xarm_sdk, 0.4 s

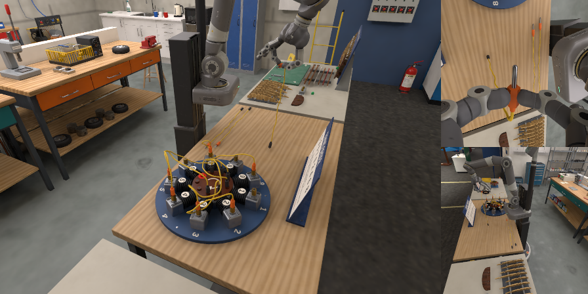R 391 -156 1316, -33 12 -94, -88 32 35, 7, tips 0 -17 158, 30 94 176, 0 13 160, -30 94 176. Base. Camera 422 -1298 1644, -21 80 -56, 97 25 0
arm.set_servo_cartesian([390.7, -156.3, 1315.8, 159.5, 0.0, -110.0])
arm.set_gripper_position(40)
arm.move_thumb(0.0, -17.2, 157.6)
arm.move_index(30.3, 94.1, 175.8)
arm.move_middle(0.0, 13.2, 160.1)
arm.move_ring(-30.3, 94.4, 175.9)
base.move(0.0, 0.0, 0.0)

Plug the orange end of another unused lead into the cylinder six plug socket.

arm.set_servo_cartesian([312.1, -223.7, 1282.2, 157.1, 1.0, -127.5])
arm.set_gripper_position(0)
arm.move_thumb(0.0, -11.6, 154.4)
arm.move_middle(0.0, 5.4, 155.5)
arm.move_ring(-30.3, 94.5, 175.8)
